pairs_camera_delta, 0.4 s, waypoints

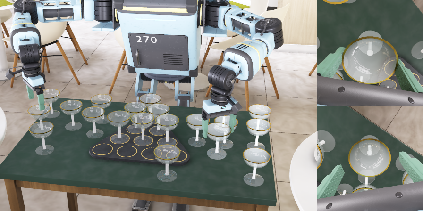R -493 -17 1756, 0 88 48, -58 -39 72, 106. L 210 90 1531, 1 88 48, -95 16 -28, 91. Base. Camera 960, -1 -88 -48

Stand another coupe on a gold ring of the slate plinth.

R: position x=+0 y=+0 z=+0 | L: position x=-86 y=-72 z=-17 rotation rx=+0.1 ry=+8.8 rz=+4.4 grip=-6
